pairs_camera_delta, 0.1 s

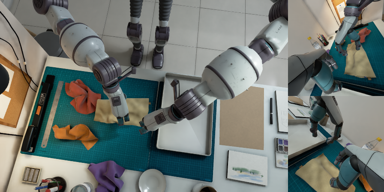R -94 62 977, 1 21 98, 16 96 -21, 51, tips 21 22 153, 30 94 154, 6 94 154. L 43 114 927, 0 25 97, 90 -42 11, 49, tips 21 -23 153, 30 -93 155, 6 -93 155. Base. Camera 1038, 1 -29 -96

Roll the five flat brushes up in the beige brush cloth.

R: position x=+21 y=-7 z=+11 rotation rx=-1.2 ry=+0.2 rz=+2.7 grip=+4 thumb thumb_x=+0 thumb_y=-3 thumb_z=+0 index index_x=+0 index_y=+3 index_z=+0 middle middle_x=+0 middle_y=+3 middle_z=+0 | L: position x=+13 y=-3 z=-2 rotation rx=-1.1 ry=-0.3 rz=+7.5 grip=+4 thumb thumb_x=+0 thumb_y=+2 thumb_z=+0 index index_x=+0 index_y=-2 index_z=+0 middle middle_x=+0 middle_y=-2 middle_z=+0 | base forward=+0 left=+0 turn_left=+0.0
